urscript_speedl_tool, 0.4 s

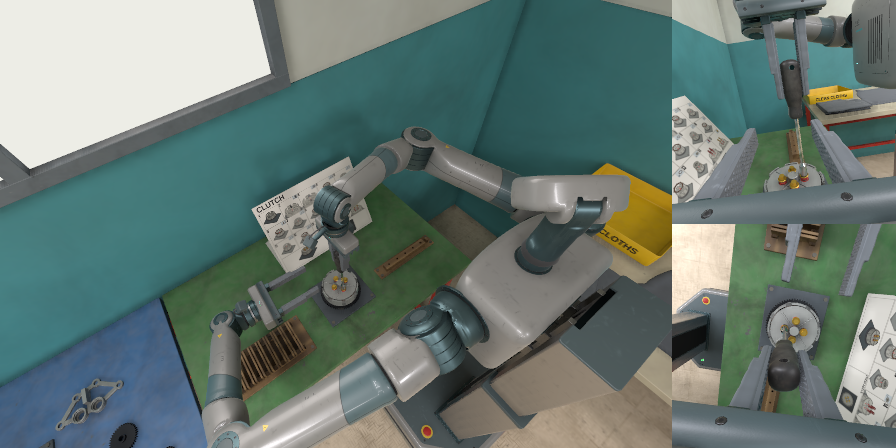R -47 795 462, 0 100 0, -60 0 80, 33. L -147 834 424, 84 3 54, 54 0 -84, 70. Base. Camera 1065, -6 80 60, 100 8 0

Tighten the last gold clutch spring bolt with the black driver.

speedl(in_tool([0.000, 0.001, 0.001, -0.01, 0.01, 1.82]), a=5) # right
rq_move(210) # right
speedl(in_tool([0.000, 0.000, 0.000, 0.00, 0.00, 0.00]), a=5) # left
rq_move(115) # left
set_base([0.000, 0.000, 0.000])
